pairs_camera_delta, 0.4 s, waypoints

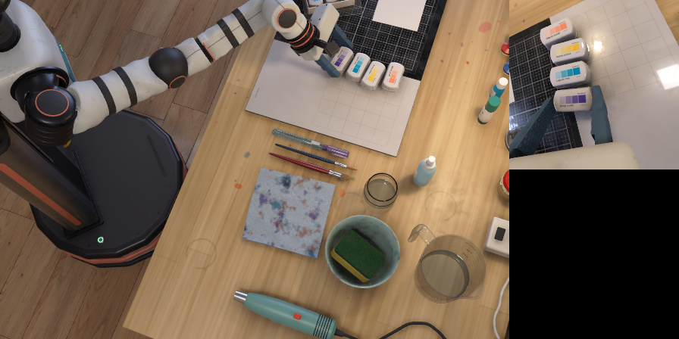R 183 -227 1472, 61 48 63, -41 87 -27, 68. Camera 1351, -8 -33 -94

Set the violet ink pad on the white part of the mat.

position x=-17 y=+0 z=-36 rotation rx=-0.4 ry=-1.1 rz=-1.8 grip=-4
